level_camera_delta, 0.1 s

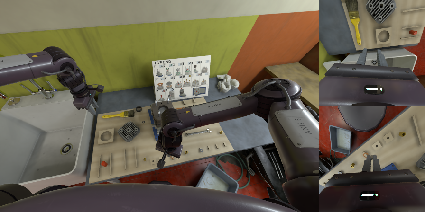R 42 624 178, 0 100 1, -94 -1 35, 7. L -336 503 367, 1 100 1, -2 1 -100, 30. Base. Head 3 52. Camera 1495, 0 79 61, 100 0 0

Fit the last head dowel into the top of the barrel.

R496447525500508500494 L500500500 B500500500 E500500
